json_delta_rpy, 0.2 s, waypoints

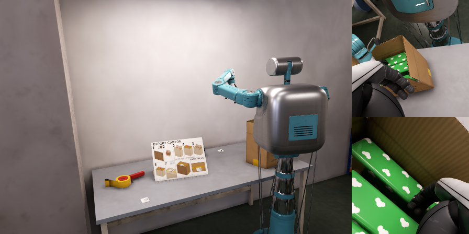R 426 -111 1016, -19 -10 -98, 87 44 -22, 70, tips 15 5 124, 21 90 125, 4 90 125. L 487 210 1313, 22 34 -91, 50 76 41, 66, tips 15 -6 125, 21 -87 125, 4 -87 126. Base. Camera -1426 875 1607, 97 -10 -21, -11 -99 -5

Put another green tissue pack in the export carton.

{"right": {"position": {"x": 0.6, "y": 1.0, "z": 9.1}, "rotation": {"roll": -0.1, "pitch": 1.0, "yaw": 0.0}, "grip": 0.78, "thumb": {"thumb_x": 0.1, "thumb_y": -0.6, "thumb_z": 0.0}, "index": {"index_x": 0.2, "index_y": 4.0, "index_z": -0.9}, "middle": {"middle_x": 1.2, "middle_y": 6.8, "middle_z": 0.2}}, "left": {"position": {"x": 1.1, "y": 0.4, "z": -0.5}, "thumb": {"thumb_x": 0.0, "thumb_y": 0.3, "thumb_z": -0.3}, "index": {"index_x": 0.0, "index_y": -0.3, "index_z": 0.0}, "middle": {"middle_x": 0.0, "middle_y": -0.4, "middle_z": 0.0}}}
